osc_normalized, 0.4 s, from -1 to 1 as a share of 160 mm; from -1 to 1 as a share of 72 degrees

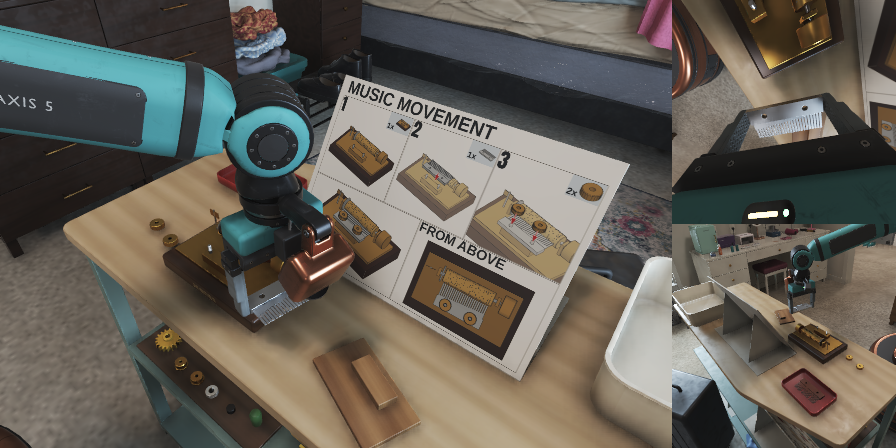R 668 -280 868, 0 0 -100, 100 -4 0, 99. Camera 443 -643 1304, 52 59 -62, 75 -66 1

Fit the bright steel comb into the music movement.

[-0.044, 0.135, 0.001, 0.000, -0.001, 0.221, -0.62]
